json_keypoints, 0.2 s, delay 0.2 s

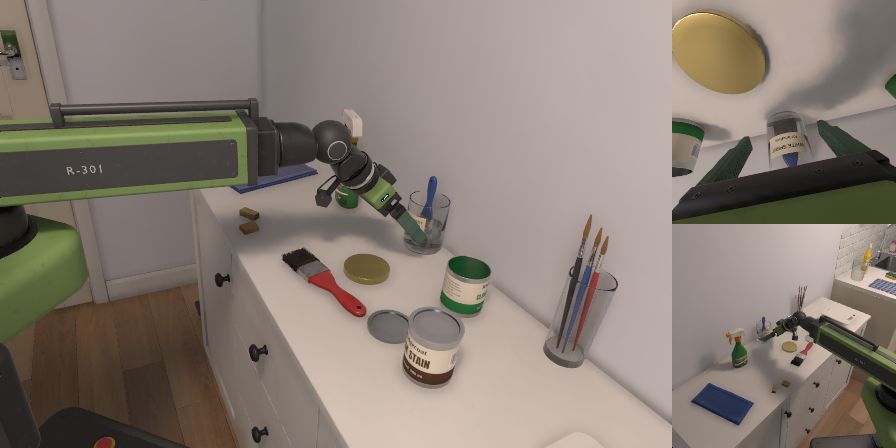R 509 -539 69, 48 -48 -73, 70 71 0, 110. Camera -342 -645 515, 84 24 -48, 31 -95 6
{"arm": {"points": [451.4, -481.0, 156.5, 463.6, -584.7, 68.7, 555.2, -492.5, 68.6]}}

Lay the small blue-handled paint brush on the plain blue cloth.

{"arm": {"points": [491.8, -519.8, 156.1, 503.9, -623.5, 68.3, 595.5, -531.3, 68.2]}}
